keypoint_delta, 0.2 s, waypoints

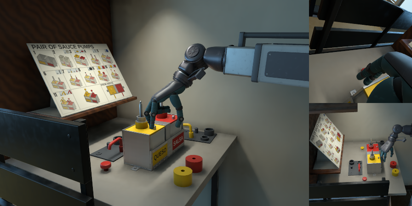R 24 223 704, 0 99 -12, -100 -1 -7, 66, tips 15 7 122, 24 88 123, 6 88 123, -8 31 79, -18 32 70. Base. Camera 388, -1 22 98, 100 3 0

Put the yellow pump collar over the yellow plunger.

R527538469510497498504498479t500499500i500500500m500500500r500500499l501500500 B500500500
